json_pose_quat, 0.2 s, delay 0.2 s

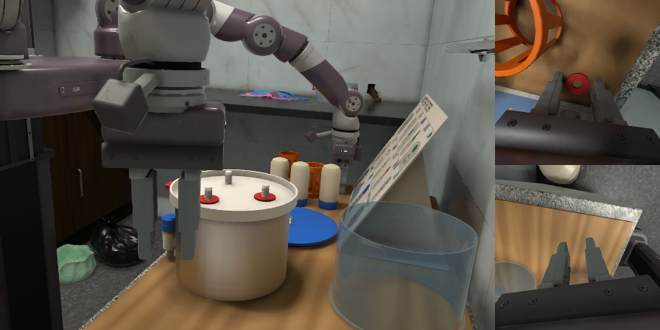R 470 -387 204, 0 -1 -100, -94 -33 0, 26. L 559 408 24, 0 0 -100, -12 99 0, 42. Base. Camera 636 -704 375, -28 92 -27, 95 30 4
{"right": {"position": [0.470, -0.387, 0.204], "rotation": [0.002, 0.817, -0.577, 0.003], "gripper": 0.026}, "left": {"position": [0.559, 0.408, 0.024], "rotation": [0.002, 0.058, -0.998, 0.001], "gripper": 0.042}, "base": [0.000, 0.000, 0.000]}

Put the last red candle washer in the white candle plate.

{"right": {"rotation": [0.001, 0.817, -0.577, 0.003]}, "left": {"rotation": [0.001, 0.058, -0.998, 0.001], "gripper": 0.024}}
